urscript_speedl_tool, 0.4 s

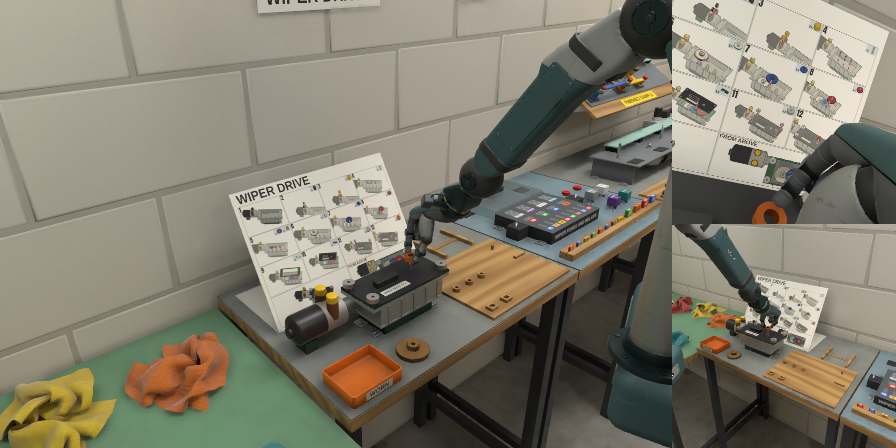R 139 490 918, -29 95 -9, -27 1 96, 11, tips 15 29 124, 15 64 125, 7 45 62. Base. Camera 1472, -2 41 91, 100 4 0

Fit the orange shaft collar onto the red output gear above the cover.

speedl(in_tool([0.003, 0.000, 0.002, 0.00, 0.00, -0.01]), a=5)
rq_move(255)
set_thumb([0.000, 0.000, 0.000])
set_index([0.000, 0.000, 0.000])
set_middle([0.000, 0.000, 0.000])
set_base([0.000, 0.000, 0.000])
